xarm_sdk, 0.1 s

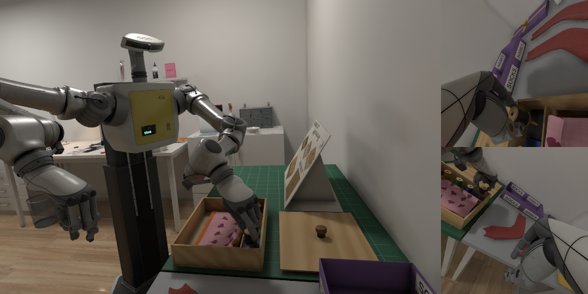R 517 -517 173, 0 0 -100, 94 34 0, 10, tips 16 32 134, 17 69 135, 7 47 80, -11 43 71. L 712 -209 77, 23 18 -96, -90 41 -14, 11, tips 15 -31 134, 17 -69 135, 7 -48 68, -11 -46 60. Base. Camera 1052 -712 430, -62 76 -21, 78 62 -8
right.set_servo_cartesian([516.7, -517.2, 173.4, -179.9, 0.0, 110.0])
right.set_gripper_position(81)
right.move_thumb(15.5, 32.1, 134.2)
right.move_index(16.7, 69.2, 135.3)
right.move_middle(7.0, 47.2, 79.9)
right.move_ring(-10.7, 43.5, 71.2)
left.set_servo_cartesian([711.6, -209.5, 76.6, -171.6, 15.0, -112.2])
left.set_gripper_position(89)
left.move_thumb(15.4, -31.4, 133.7)
left.move_index(16.9, -68.7, 135.1)
left.move_middle(7.1, -48.2, 68.2)
left.move_ring(-10.9, -46.5, 59.9)
base.move(0.0, 0.0, 0.0)

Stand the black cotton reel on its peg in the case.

right.set_servo_cartesian([516.7, -517.0, 173.5, -179.9, 0.1, 110.0])
right.set_gripper_position(83)
right.move_thumb(15.8, 32.1, 134.2)
right.move_index(16.6, 69.4, 135.2)
right.move_middle(6.8, 46.6, 79.5)
right.move_ring(-10.7, 43.5, 71.3)
left.set_servo_cartesian([711.7, -209.3, 63.3, -171.5, 15.0, -112.2])
left.set_gripper_position(0)
left.move_thumb(16.2, -44.8, 130.1)
left.move_index(18.6, -56.7, 131.4)
left.move_middle(7.1, -47.7, 68.6)
left.move_ring(-10.9, -46.3, 60.2)
base.move(0.0, 0.1, 0.0)
